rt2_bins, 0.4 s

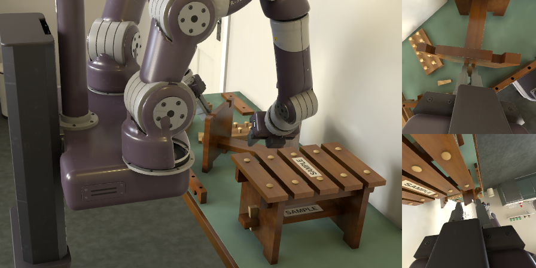R 355 -9 296, 6 73 -68, -99 14 7, 32. L 403 461 158, 51 -19 -84, -67 -69 -26, 11. Base. Camera -192 -1052 842, 33 85 -42, 94 -34 5

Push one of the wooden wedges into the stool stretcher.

0 128 128 128 128 128 128 168 132 125 123 128 128 128 255 128 128 128
